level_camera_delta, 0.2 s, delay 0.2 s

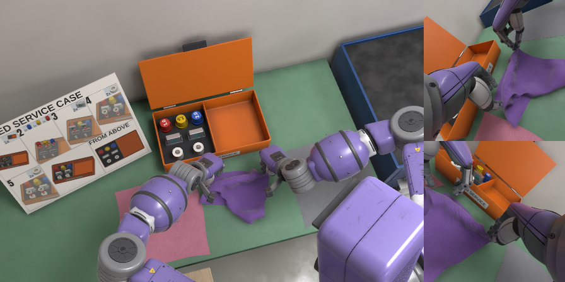R 136 1249 471, -1 100 2, -41 -2 91, 0, tips 14 39 125, 24 48 125, 6 49 126, -10 43 56. L -30 1245 440, -2 100 -7, -55 -7 -83, 36, tips 15 -22 124, 21 -72 125, 4 -73 125, -13 -73 122. Base. Camera 1300, -2 91 41, 100 3 0

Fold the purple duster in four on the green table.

R499503500t502516494i497493497m499492496r500499501 L501500505505533498501t500500500i500501500m500500500r500500500 B500500500
